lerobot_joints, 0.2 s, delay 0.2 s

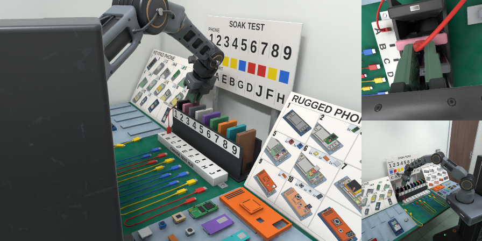R joints 52 51 69 32 52 -85, 500 -428 973, 44 11 -89, 27 -96 1, 11. Torso joints 548. Base. Camera -443 -107 1307, 88 -25 -39, -28 -96 0
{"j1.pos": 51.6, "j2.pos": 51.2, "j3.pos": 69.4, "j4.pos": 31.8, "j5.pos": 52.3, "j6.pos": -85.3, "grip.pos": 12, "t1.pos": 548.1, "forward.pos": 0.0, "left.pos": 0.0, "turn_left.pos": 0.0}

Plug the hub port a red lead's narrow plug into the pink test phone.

{"j1.pos": 51.5, "j2.pos": 52.3, "j3.pos": 69.2, "j4.pos": 32.0, "j5.pos": 51.5, "j6.pos": -85.7, "grip.pos": 0, "t1.pos": 547.8, "forward.pos": -0.1, "left.pos": 0.0, "turn_left.pos": 0.0}
